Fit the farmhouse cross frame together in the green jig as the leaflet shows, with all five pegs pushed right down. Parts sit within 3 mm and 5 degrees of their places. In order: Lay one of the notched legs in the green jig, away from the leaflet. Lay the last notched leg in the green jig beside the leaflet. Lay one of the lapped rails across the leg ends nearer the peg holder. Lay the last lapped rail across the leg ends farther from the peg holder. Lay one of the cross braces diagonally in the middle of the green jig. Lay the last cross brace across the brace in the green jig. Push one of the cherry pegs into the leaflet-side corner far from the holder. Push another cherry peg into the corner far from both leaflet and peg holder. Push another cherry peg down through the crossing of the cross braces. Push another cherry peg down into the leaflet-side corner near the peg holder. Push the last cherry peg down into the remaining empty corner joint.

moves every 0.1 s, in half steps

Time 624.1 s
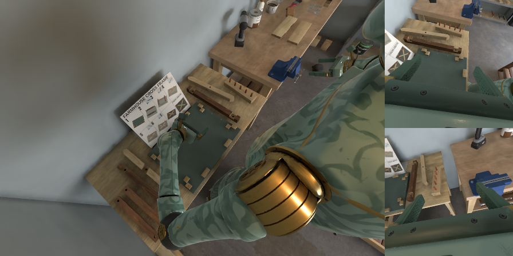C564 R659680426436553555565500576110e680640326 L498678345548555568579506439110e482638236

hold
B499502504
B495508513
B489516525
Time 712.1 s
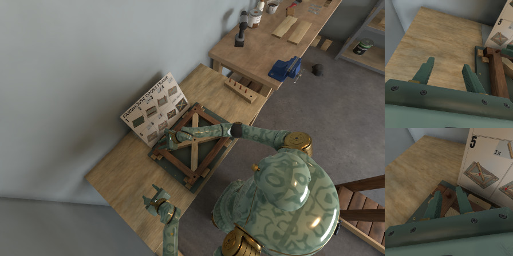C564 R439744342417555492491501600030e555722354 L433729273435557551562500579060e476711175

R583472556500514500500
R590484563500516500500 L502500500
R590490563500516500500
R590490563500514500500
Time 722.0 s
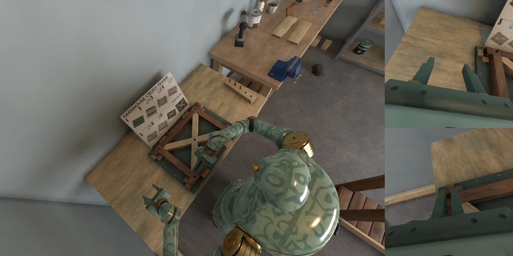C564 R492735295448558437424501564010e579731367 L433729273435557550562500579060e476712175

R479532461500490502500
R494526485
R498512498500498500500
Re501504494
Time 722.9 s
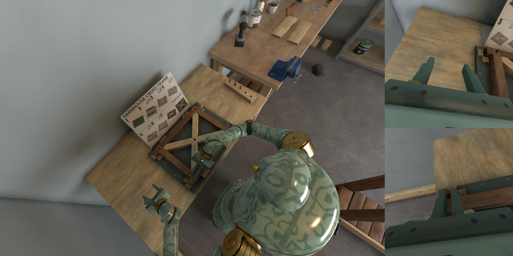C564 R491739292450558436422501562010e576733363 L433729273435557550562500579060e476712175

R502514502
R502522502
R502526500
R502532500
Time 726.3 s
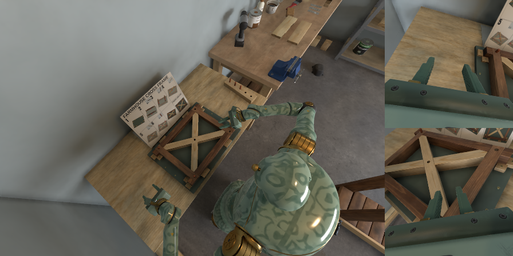C564 R534742375418557496495500600030e651706375 L433729273435557551562500579060e476711175

R556500605500532500500e542448488
R556500605500532500500e538488475
R560500607502534500500e535518465
R563500608502534500500e529528464
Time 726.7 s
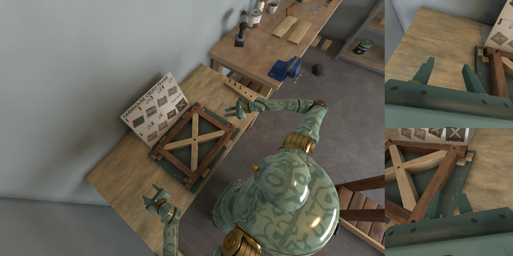C564 R545742396419557514517500599030e659701371 L433729273435557551562500579060e476712175

R565500608500534500500e522522471
R563502608500534500500
R563502608500534500500
R565502608500534500500
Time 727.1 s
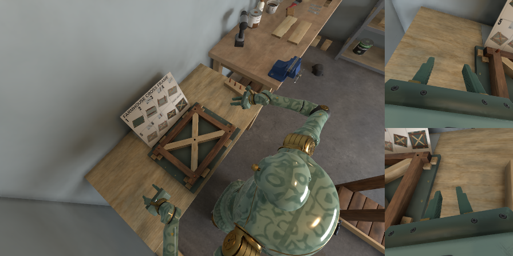C564 R558742419424557533540500592030e662704366 L433729273435557551562500579060e476712175

R564500606502534500500
R564500606502534500500
R564502606500534500500
R564502602500532500500e488490516
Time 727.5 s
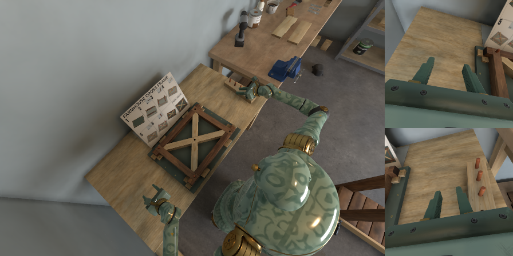C564 R570742441434556549560500580030e661706366 L433729273435557551562500579060e476712175

R554500586500528500500
R541502564500522500500
R525500536
R510502514500506498500
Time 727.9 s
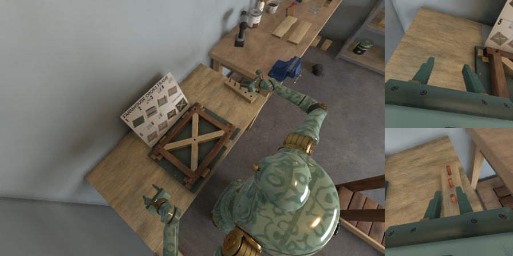C564 R579742455442556558571500571030e659703369 L433729273435557550562500579060e476712175

hold
hold
R495518503500500502500
R493536507
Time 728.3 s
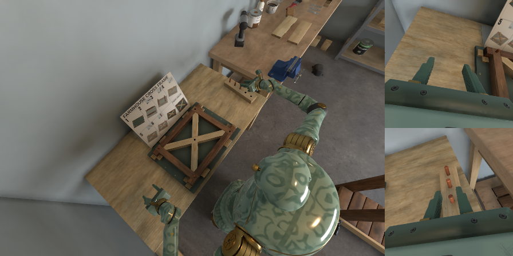C564 R579744455442557559572500570030e659703370 L433729273435557551562500579060e476712175

R490542511
R491536509498500500500
R495522503
R500508500500500500500
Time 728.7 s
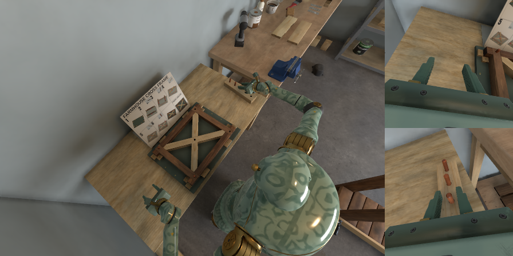C564 R577751457442557558572501570030e655705372 L433729273435557550562500579060e476712175

hold
R500498500500500500470
hold
hold
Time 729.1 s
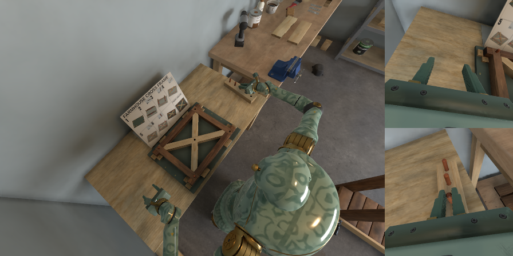C564 R577751457442557559571501570013e655705372 L433729273435557550562500579060e476712175

hold
hold
hold
R500470498
R497442493500498500500
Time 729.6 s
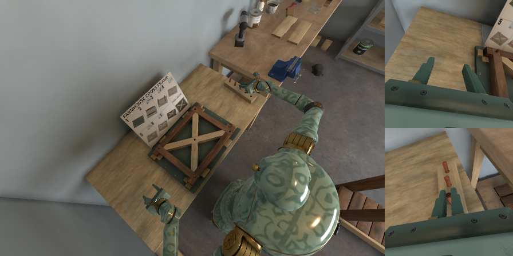C564 R577749457442557559572501570010e656704372 L433729273435557550562500579060e476712175

R476434470500490500500
R451446445500482500500
R434466424500476500500
R425486415500472500500
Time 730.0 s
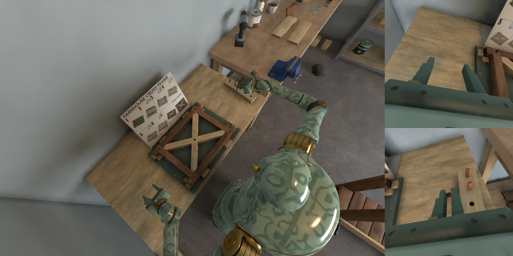C564 R567738445435557551562500579010e658700371 L433729273435557550562500579060e476712175

R422496410500470500500
R422496408500470502500e492478513
R422496406500470502500e485470520
R420496406498468500500e478458527
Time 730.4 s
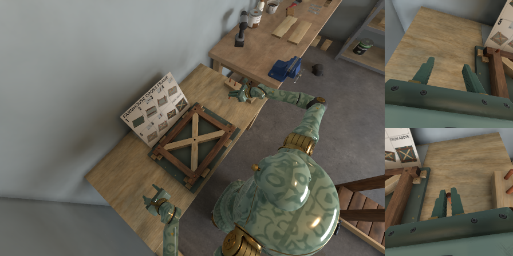C564 R550737426426557536544500590010e656697374 L433729273435557550562500579060e476712175

R427494413498470500500e474472525
R435494420500474502500e476510515
R433496416500474502500
R428498411498472500500
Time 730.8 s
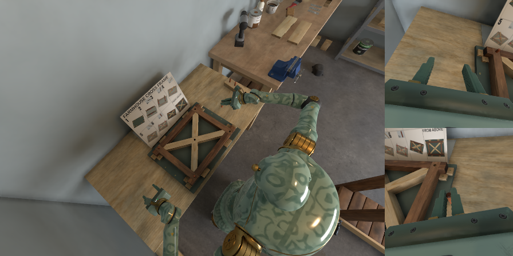C564 R536736408420557521526501597010e650698378 L433729273435557550562500579060e476712175

R424494408500470500500
R424494406500468500500
R426494407500470500500
R426496409500470500500
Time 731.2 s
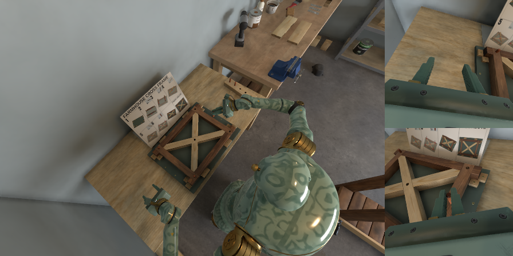C564 R522736391418557505507501600010e639712379 L433729273435557550562500579060e476712175

R426496409500470502500
R428494409498470502500
R428494409498472500500
R428494409500472500500
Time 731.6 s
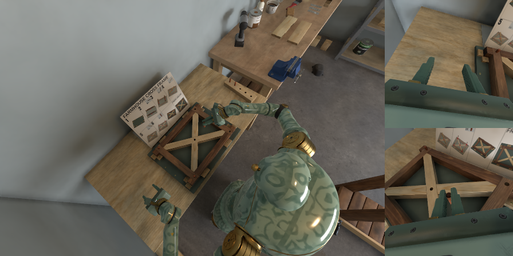C564 R504735370419557485483501598010e622720380 L433729273435557550562500579060e476712175

R430496409500472500500
R432498410500470500500
R447512430500476500500
R468530457500486500500
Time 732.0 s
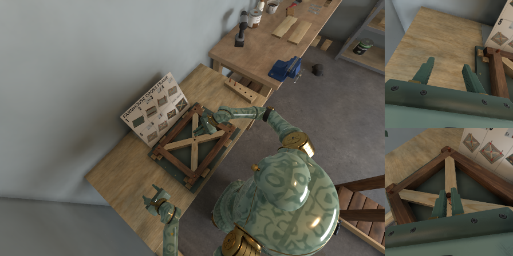C564 R492736353423557470464501593010e604724379 L433729273435557550562500579060e476712175

R486530482
R497514493
hold
hold
hold
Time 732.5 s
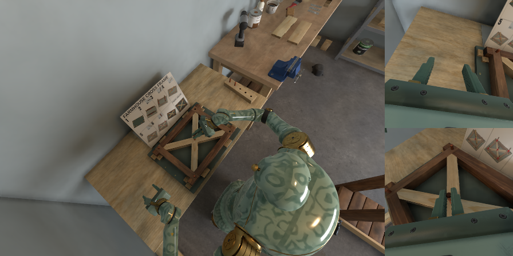C564 R491739352424557470464501593010e602726378 L433729273435557550562500579060e476712175

hold
hold
R502498502
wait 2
R502500500
hold
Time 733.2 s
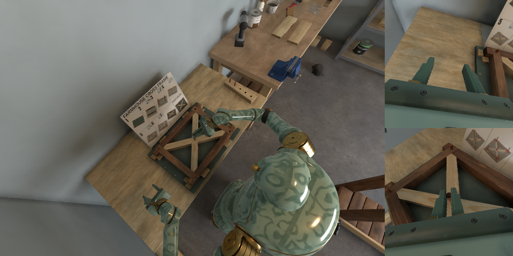C564 R491739352424557470464501593010e603726378 L433729273435557550562500579060e476712175

R502502498
R500508498500498502500
R500516498
R500524500
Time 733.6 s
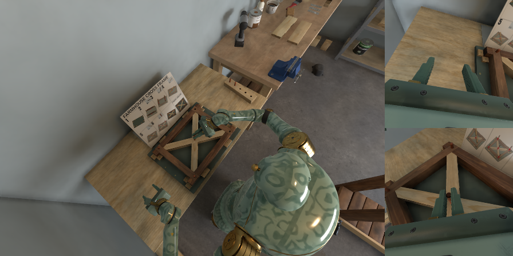C564 R491742352423556469463501593010e603727377 L433729273435557550562500579060e476712175

R500528498
R500530500
R500534500
R502534500
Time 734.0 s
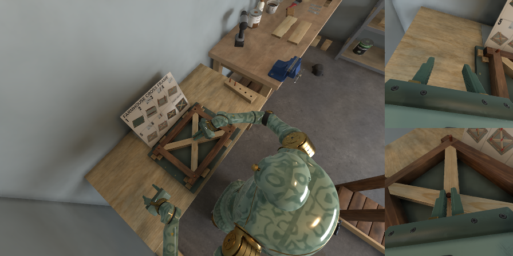C564 R491748352423556469463501593010e604729376 L433729273435557550562500579060e476712175

R502530498
hold
R500506500
hold
hold
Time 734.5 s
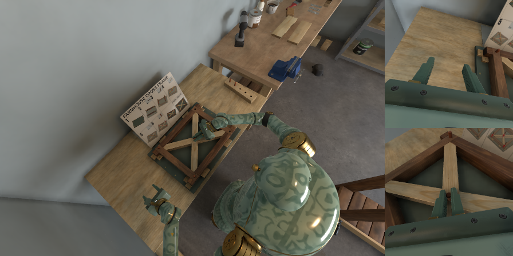C564 R491751352423555469463501593010e605731374 L433729273435557551562500579060e476712175

R500506500500500498520
hold
hold
R500502500
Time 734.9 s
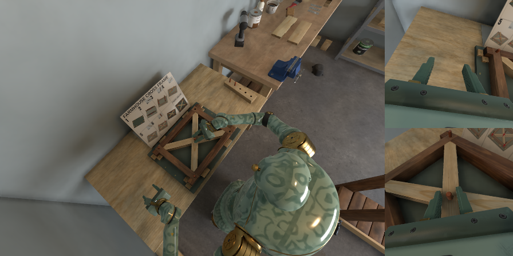C564 R491751352423556469463501593030e605731374 L433729273435557551562500579060e476712175

R504494501
R511468508500502498500
R523446523500506500500
R543454555500516500500
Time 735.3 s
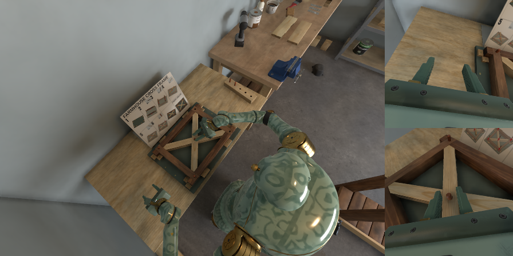C564 R493746354423556471465501594030e607728377 L433729273435557551562500579060e476712175

R561476581500524500500
R567490596500528500500
R569496599500530502500
R567500598502530502500
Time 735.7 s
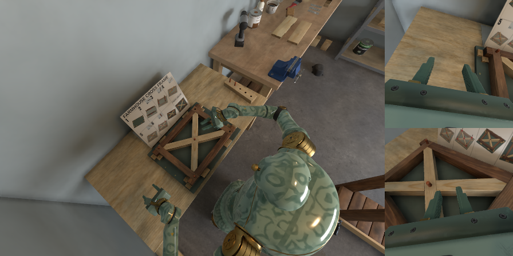C564 R504742370419556483481501598030e623723379 L433729273435557551562500579060e476712175

R569500599502530500500
R569500599500530500500
R569500601500530500500
R569500599502530500500
